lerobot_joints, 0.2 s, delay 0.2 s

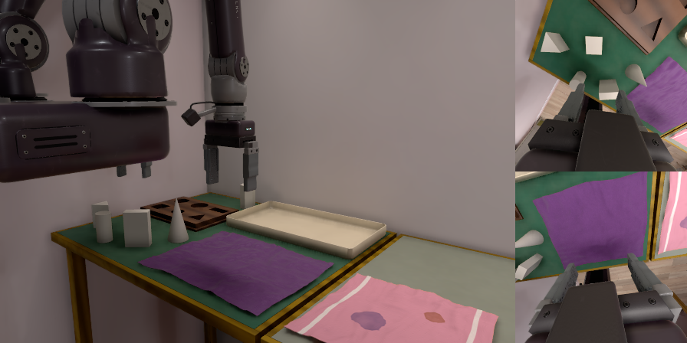R joints -15 21 30 120 0 9 14, 330 -118 194, 0 0 -100, 0 -100 0, 94. L joints 6 21 36 119 3 4 17, 321 213 175, -1 0 -100, 43 -90 0, 60. Torso joints 817. Base. Camera -225 -650 361, 76 63 -19, 64 -77 0
{"right_j1.pos": -14.7, "right_j2.pos": 21.1, "right_j3.pos": 30.4, "right_j4.pos": 120.0, "right_j5.pos": 0.3, "right_j6.pos": 8.7, "right_j7.pos": 14.5, "right_grip.pos": 100, "left_j1.pos": 5.5, "left_j2.pos": 20.8, "left_j3.pos": 36.4, "left_j4.pos": 118.9, "left_j5.pos": 2.8, "left_j6.pos": 4.3, "left_j7.pos": 17.3, "left_grip.pos": 64, "t1.pos": 817.4, "forward.pos": 0.0, "left.pos": 0.0, "turn_left.pos": 0.0}

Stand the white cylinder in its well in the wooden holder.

{"right_j1.pos": -14.7, "right_j2.pos": 21.1, "right_j3.pos": 30.4, "right_j4.pos": 119.9, "right_j5.pos": 0.1, "right_j6.pos": 8.7, "right_j7.pos": 14.6, "right_grip.pos": 100, "left_j1.pos": 15.4, "left_j2.pos": 24.5, "left_j3.pos": 47.1, "left_j4.pos": 119.3, "left_j5.pos": -0.4, "left_j6.pos": -10.4, "left_j7.pos": 25.6, "left_grip.pos": 64, "t1.pos": 817.4, "forward.pos": -0.2, "left.pos": 0.2, "turn_left.pos": 0.0}
